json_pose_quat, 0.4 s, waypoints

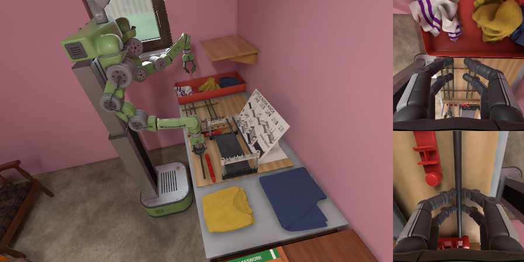R 369 -224 30, 3 0 -100, -100 5 -3, 5, tips 18 -10 146, 18 11 145, -18 11 145, -18 -10 146. L 446 463 292, 0 0 -100, 100 0 0, 18, tips 18 17 147, 18 -17 146, -18 -17 146, -18 17 146. Base. Camera 323 -1078 952, 4 75 -66, 98 -17 -13
{"right": {"position": [0.369, -0.224, 0.030], "rotation": [0.010, -0.690, 0.724, -0.012], "gripper": 0.005, "thumb": [0.018, -0.010, 0.146], "index": [0.018, 0.011, 0.145], "middle": [-0.018, 0.011, 0.145], "ring": [-0.018, -0.010, 0.146]}, "left": {"position": [0.446, 0.463, 0.292], "rotation": [0.002, 0.708, 0.706, 0.000], "gripper": 0.018, "thumb": [0.018, 0.017, 0.147], "index": [0.018, -0.017, 0.146], "middle": [-0.018, -0.017, 0.146], "ring": [-0.018, 0.017, 0.146]}, "base": [0.000, 0.000, 0.000]}

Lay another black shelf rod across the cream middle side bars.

{"right": {"position": [0.396, -0.230, 0.185], "rotation": [0.009, -0.691, 0.722, -0.015], "gripper": 0.000, "thumb": [0.018, 0.007, 0.138], "index": [0.018, -0.012, 0.134], "middle": [-0.018, -0.012, 0.134], "ring": [-0.018, 0.014, 0.133]}, "left": {"position": [0.446, 0.462, 0.292], "thumb": [0.018, 0.016, 0.146]}}
